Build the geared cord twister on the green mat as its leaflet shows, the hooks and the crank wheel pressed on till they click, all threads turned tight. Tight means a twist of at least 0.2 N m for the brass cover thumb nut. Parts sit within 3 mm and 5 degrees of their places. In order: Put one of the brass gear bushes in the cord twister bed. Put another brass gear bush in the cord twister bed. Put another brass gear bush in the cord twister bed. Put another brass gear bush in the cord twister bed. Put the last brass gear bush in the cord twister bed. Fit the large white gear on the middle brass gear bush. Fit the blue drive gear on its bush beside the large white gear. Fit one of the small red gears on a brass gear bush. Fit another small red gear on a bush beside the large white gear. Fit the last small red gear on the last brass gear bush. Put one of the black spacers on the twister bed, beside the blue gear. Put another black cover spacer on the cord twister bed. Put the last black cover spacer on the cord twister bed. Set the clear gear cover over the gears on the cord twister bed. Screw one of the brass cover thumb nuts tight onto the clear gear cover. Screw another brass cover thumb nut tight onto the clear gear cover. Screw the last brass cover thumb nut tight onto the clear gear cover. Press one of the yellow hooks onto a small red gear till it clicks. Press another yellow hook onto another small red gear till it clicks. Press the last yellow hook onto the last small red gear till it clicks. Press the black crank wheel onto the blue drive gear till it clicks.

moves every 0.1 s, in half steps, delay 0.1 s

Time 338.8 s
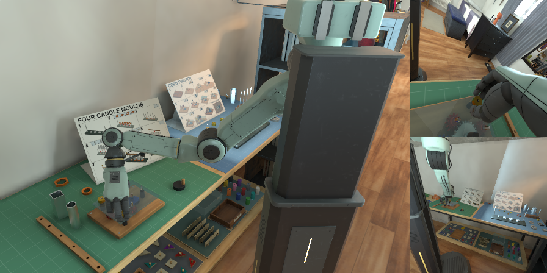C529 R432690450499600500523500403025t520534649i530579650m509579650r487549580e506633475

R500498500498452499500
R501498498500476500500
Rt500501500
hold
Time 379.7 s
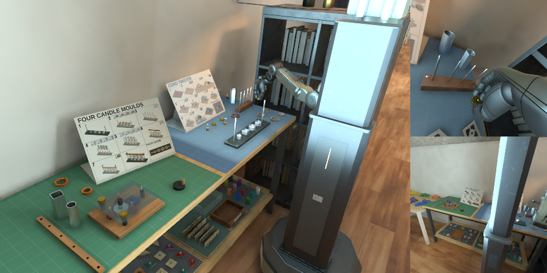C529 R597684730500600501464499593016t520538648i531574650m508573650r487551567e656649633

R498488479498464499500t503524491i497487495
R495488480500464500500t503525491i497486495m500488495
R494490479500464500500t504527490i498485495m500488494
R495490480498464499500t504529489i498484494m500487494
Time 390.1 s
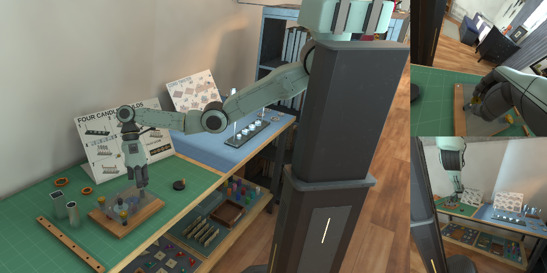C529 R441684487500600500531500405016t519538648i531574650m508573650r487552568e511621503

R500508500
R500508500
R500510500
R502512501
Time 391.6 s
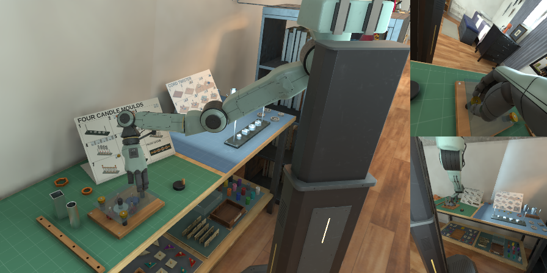C529 R440689488500600500527500404016t520537649i531573649m509572649r487552568e511620503

R502500501500550500500t504532488
R502500499500554500500t505531488i497484494m499488495
R502500499499560502500t505530489
R502500501499568502500t505529490i497486495m500489496
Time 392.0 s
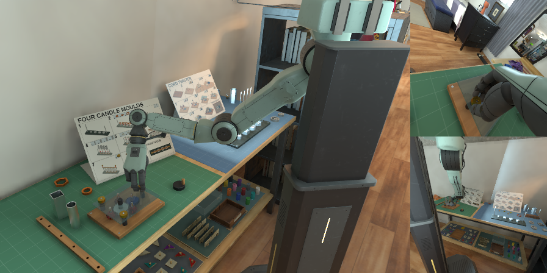C529 R440689488500600500488500401016t519537648i531573649m508572649r487552568e522633504

R502502499500574500500t504527491m500490496
R501502498500576500500t504526491i497486495
R502502501499576502500t505525491i497487495
R502502501499574502500t505525492m499490496
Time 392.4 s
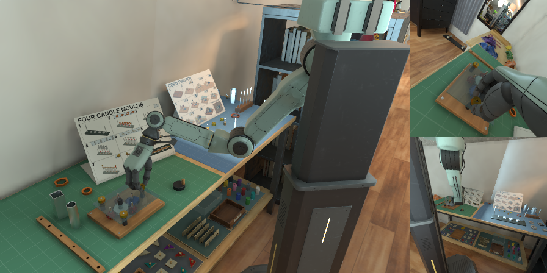C529 R441689488500600500437500423016t519537649i531573649m508573649r487552568e537645501

R502502499500572500500
R501502498502570501500t504526491i498485495m500489495
R501502498502566501500t505527490
R501500498502564501500
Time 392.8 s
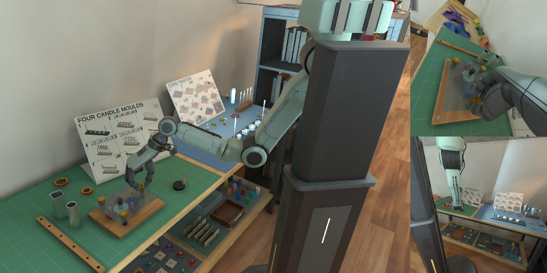C529 R441689488500600500406500467016t519538649i531573649m508573649r487552568e549653496

R501502498502566501500
R501502496502564501500
R501500496502564501500t504526491
R501502498500564500500
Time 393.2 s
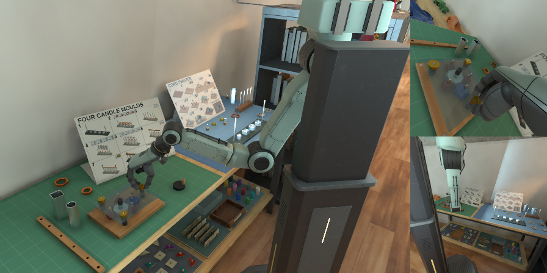C529 R441689488500600500401500516016t519538648i532573650m508573649r487552568e554655491

R499502498500564500500
R499500496502568499500
R499502496502570499500
R499502498501572498500
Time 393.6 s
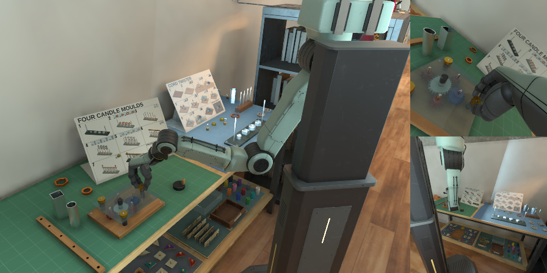C529 R441689488499600499422500563016t519538648i532573650m508573649r487552568e551654486

R499500498501574498500t505525492i497486495
R499502498502578499500
R499502498501578498500
R499500498501576498500
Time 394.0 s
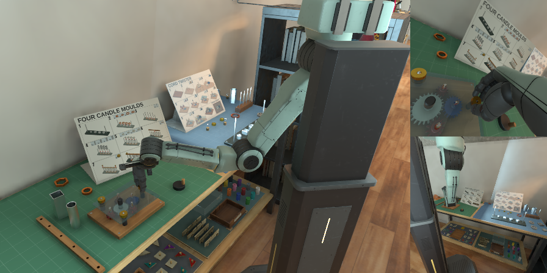C529 R441689487499600500470500595016t519538649i532573650m508573649r487552568e540647479

R499500498501572498500t505524492m499490496
R499500498501548498500
hold
R500500500
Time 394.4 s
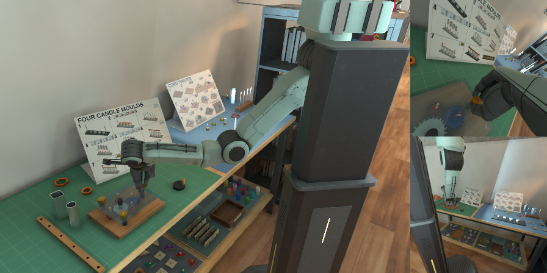C529 R441689487499600500512500599016t519538649i531573650m508573649r487552568e526636476

hold
R500500500501500498500t504520494i497489496m500492497
R498502499501498498500t501508498i499496499m500497499
R500502500500496500500t499500500i501500500m500501500
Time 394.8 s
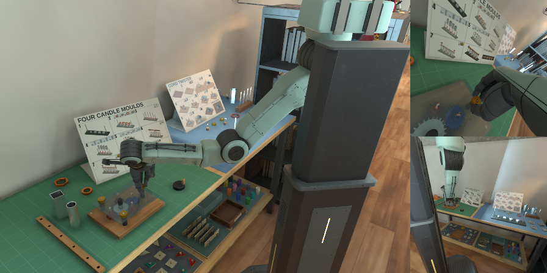C529 R441689487500600500512500599017t520538649i531574650m508573649r487552568e525635476

R500500500500496500500t500499500i501500500
R500502500500492500500i500501500m500501500
R498502499500466500500t500499500m500501500
R498502499500436500500t500498500i499502500m500503500
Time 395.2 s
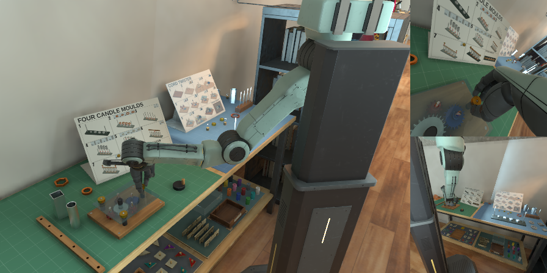C529 R441689487500600500504500600021t520535649i532576650m508575650r487552568e526636476

R501500498500424500500t500496500i500503500m500504500
R502500499500422500500m500503499
R502502501499422502500t500499500m500501500r500499501
R501502502499426502500i500501500r500498505
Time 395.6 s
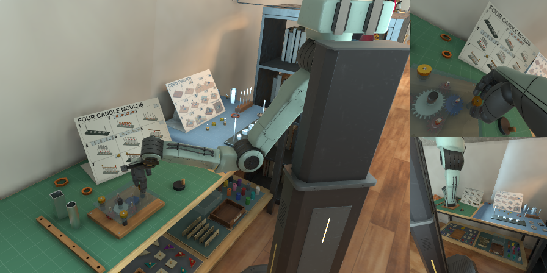C529 R441689487501600500449500586028t519532649i532578650m508579649r487552568e540647480

R501500502499428502500i499500500r500497508
R502500499499430502500t500501500i499500500r500497508
R502500501498432501500r500499506
R501500502498436499500r500500504
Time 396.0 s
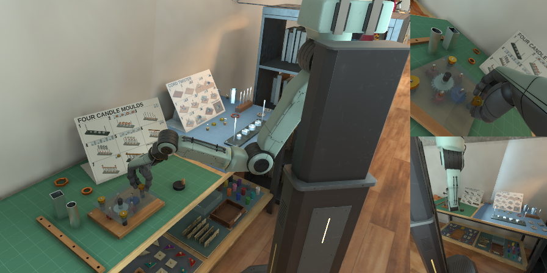C529 R441690487500600501411500546027t520533649i531579650m508579650r487548576e552654486

R501502502500438500500
R499502502498436501500
R499500502498436501500
R501500502498438499500
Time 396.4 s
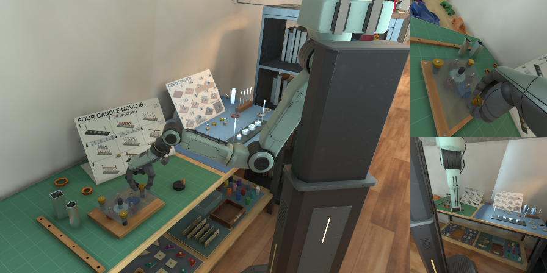C529 R441690487500600501400500498026t520533649i531579650m508579650r487549579e554655491

R499500502498438499500
R499500502498434499500
R499500502498432499500
R499500502498432499500
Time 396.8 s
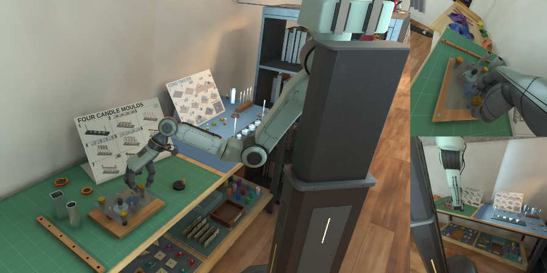C529 R441690487499600501413500450026t520533649i531579650m508579650r487549579e549653496

R499500502499430498500
R499500502499426498500
R499500502499426498500
R499498502499426498500
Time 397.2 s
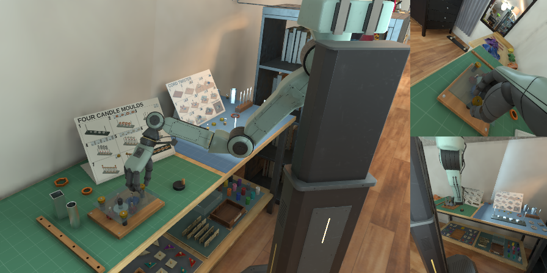C529 R441690488499600501453500412026t520533649i531579650m508579650r487549579e537645501

R500498500499428498500
R500498500501436498500
R500498500500446500500
R500498500500450500500
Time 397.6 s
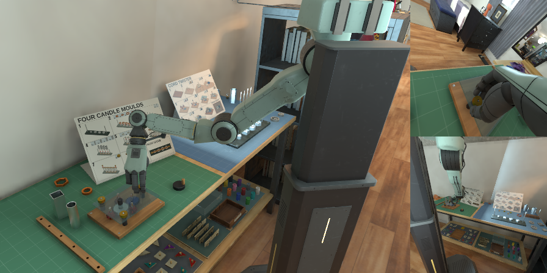C529 R441690488499600500503500400026t520533649i531579650m508579650r487549579e521632504

R500500500501452498500
R500498500501470498500
hold
hold
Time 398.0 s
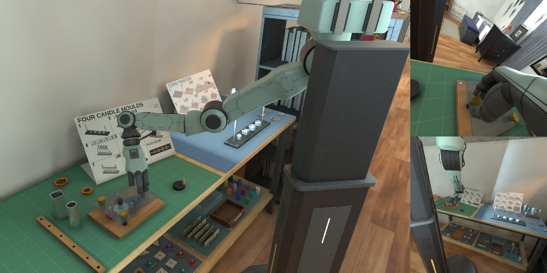C529 R441690488500600500531500405026t520533649i531579650m508579650r487549579e511620503

R500500500500500500500
R500500500
hold
hold
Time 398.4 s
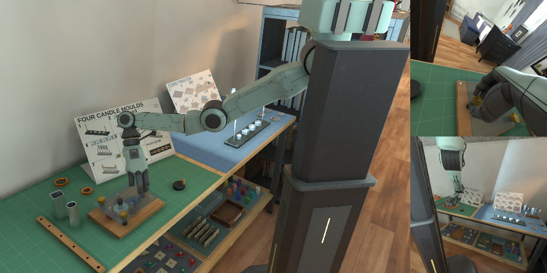C529 R441690488500600500531500405026t520533649i531579650m508579650r487549579e510619503

hold
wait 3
R501500498500502500500t500504500i500496500m500497500
R501500498500504500500t500506500i500495500m500495500
R500500500500506500500i500494500m500495500
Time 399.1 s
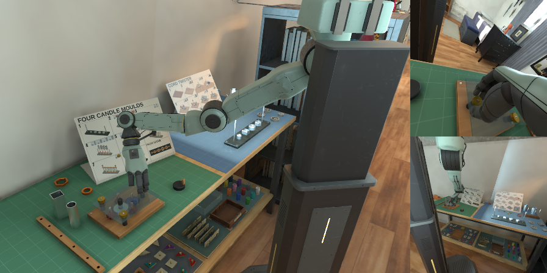C529 R441690488500600500530500405025t520534649i531578650m508578650r487549579e511620503

R502500501500506500500t500502499i500499500m501500500
R502500499500504500500t501515495i499493497m500495497r500500499
R501500498500508500500t503528490i498487495m499488494r500500496
R500500500500526500500t505537485i497483494m499484493
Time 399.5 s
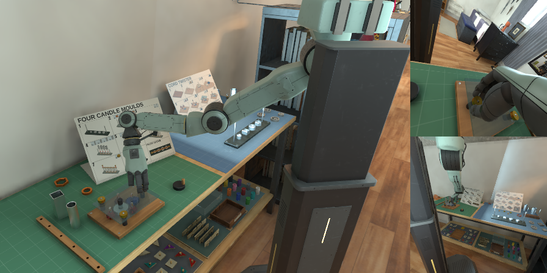C529 R441690488500600500526500403019t519536649i531574650m508575649r487549579e512622503

R501498498500546500500t505537484m499484493r500500496
R502498499499554502500t505537484i497482493r500500497
R503498497499558502500r500500497
R501498496500566500500t505536485i497483493r500501497
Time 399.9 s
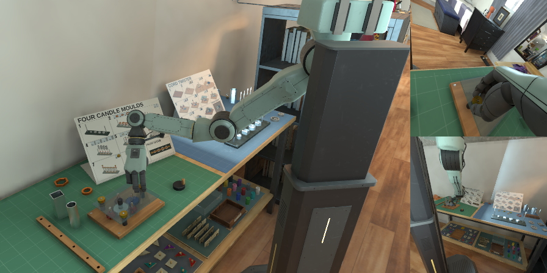C529 R441690488500600500497500400016t519538648i531573650m507574649r487549574e521632504

R501498496500572500500t506534486i497484494m500485493r500501497
R501498496499574502500t506532487i497486495m500486494r500501497
R501498496499574502500t505531488m500487494r500501497
R501498496500574500500t505529489i497487495m499488495
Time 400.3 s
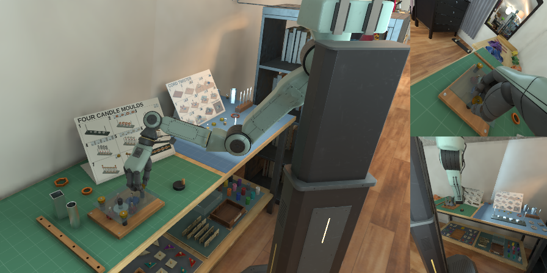C529 R441690488500600500446500416016t519538648i531572649m508574649r487550570e537645501

R501498496500572500500r500501498
R501498496501570502500t505528490m500488495
R501498496501568502500
R501498496502564501500t505529489
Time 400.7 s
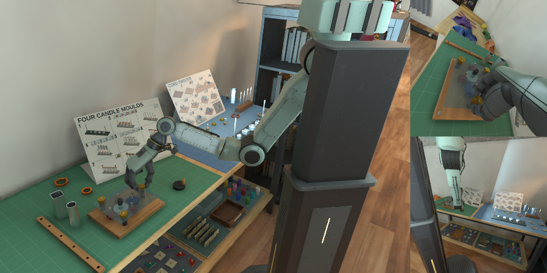C529 R441690488500600500410500457016t519538648i530573649m507574649r487551567e549653496

R501498496502564501500
R501498496502564501500
R501498496500564500500t505530489i498485495m499486494
R499498496500564500500t505531488
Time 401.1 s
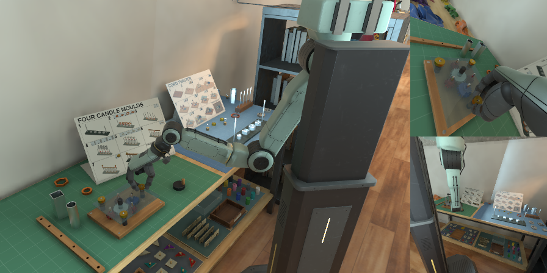C529 R441690488500600500400500506016t519538648i531574650m508574649r487551567e555655491

R499498496502564501500i497484494
R499498496502566501500t505530489
R497498495502570499500t505529489
R499498496501572498500
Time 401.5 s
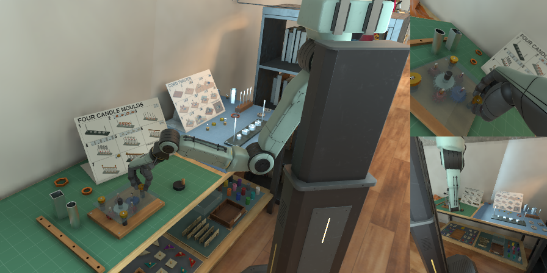C529 R441690487499600499415500553016t519539648i530574650m508574649r487551567e552654486

R499498498501574498500
R497498497501576498500
R497498495502576499500
R499498498502576499500
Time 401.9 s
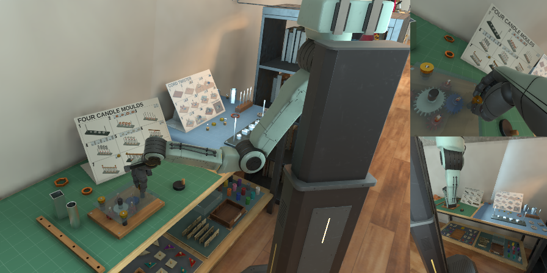C529 R441690487499600499458501591016t520539648i530574650m507574649r487551567e541648480

R499498498501576498500
R499496498501558498500
R499496498501526498500
hold
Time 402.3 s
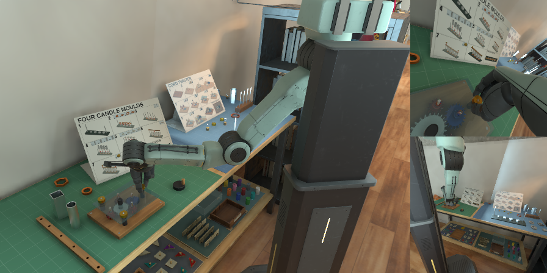C529 R440690487499600500510500600016t520539648i530574650m507574649r487551567e526636476

hold
Rt502522493i498487496m500490496
R499498498498496499500t500508498i499496499m500496499
R499498498498494499500t500499500i500501500m500501500
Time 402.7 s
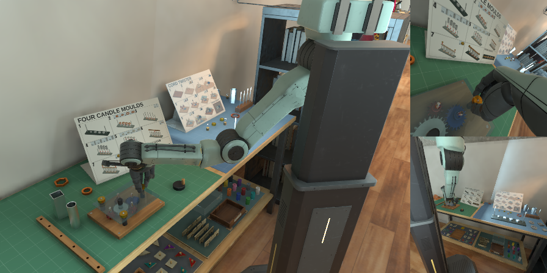C529 R441690487500600500512500599016t520539648i530574650m508574649r487551567e525635475

R499498498500488500500
R499498498500464500500t500499500
R501498498500438500500i500500499m500500499
R502500501500426500500t500497500i500502500m500502500
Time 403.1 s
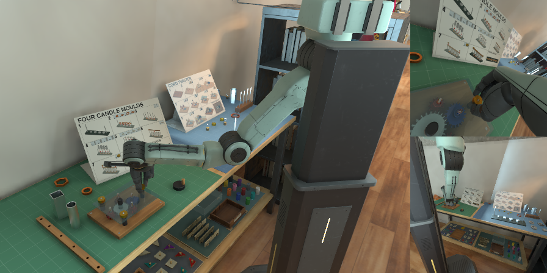C529 R440690487500600500498500600020t520537648i530577650m507577650r487551567e529639476

R502500501500424500500i500502500
R502500501500422500500m500502500
R502502501499424502500
R501502502499430502500
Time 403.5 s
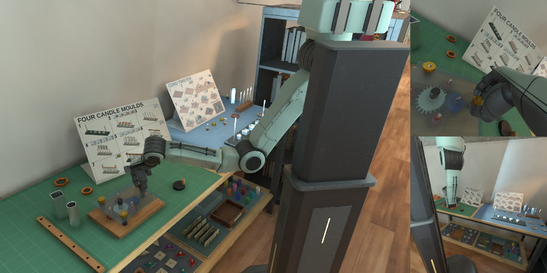C529 R441690487501600500442501582025t520534648i531579650m507579650r487551567e544650481

R502500501499432502500t500499500m500499500r500498505
R502500501499432502500r500497507
R501502502500436500500t499499500m501500500r500497508
R501502502498438499500r500499506
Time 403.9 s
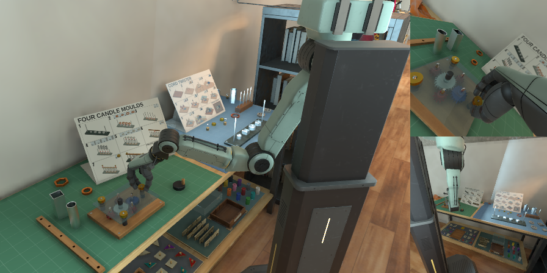C529 R441690487500600501408500540026t520534648i531579650m507579650r487549572e553654487

R501502502498438499500r500500504
R501502502498438499500r500501503
R499500502498436499500
R499500502498436499500
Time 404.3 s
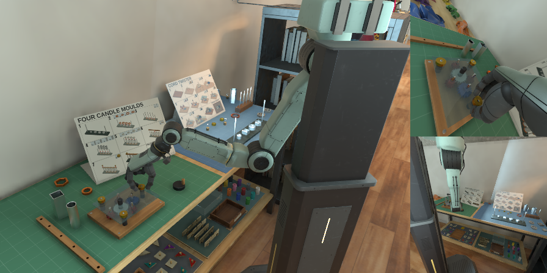C529 R441690487500600501400500493027t519533648i531579650m508579650r487548578e554655492

R501502502498436499500r500500501
R501502502499434498500
R500500500499430498500
R498500499499428498500
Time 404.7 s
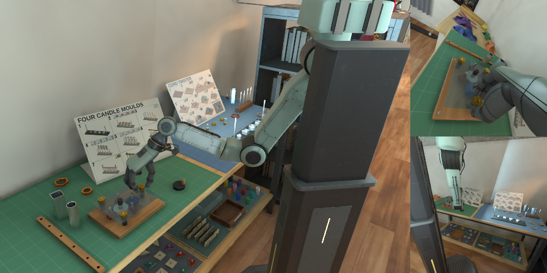C529 R441690487499600501416500445027t519533648i531579650m508579650r487549580e547652497

R499500502499426498500
R499500502499426498500
R499500502499426498500
R499498502499428498500
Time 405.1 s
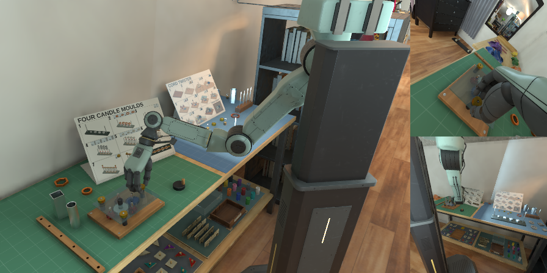C529 R441690487499600501459500409027t519533648i531579650m508579650r487549580e533643502

R502498501499436498500
R502498501501446498500
R500498500501450498500
R500498500501452498500
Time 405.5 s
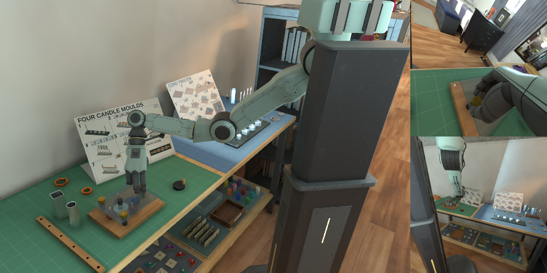C529 R441690488499600500508500400027t519533648i531579650m508579650r487549580e519629504

R500498500501470498500
R500498500
hold
R502498501500500500500
